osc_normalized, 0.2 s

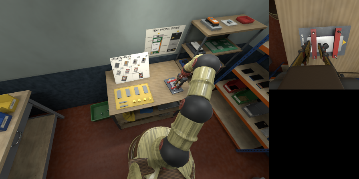R 615 -352 53, 0 0 -100, 98 20 0, 29. Base. Camera 49 179 967, 53 -6 -85, -11 -99 0

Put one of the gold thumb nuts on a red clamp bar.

[-0.006, 0.012, 0.141, -0.012, 0.003, 0.000, 0.48, 0.000, 0.000, 0.000]
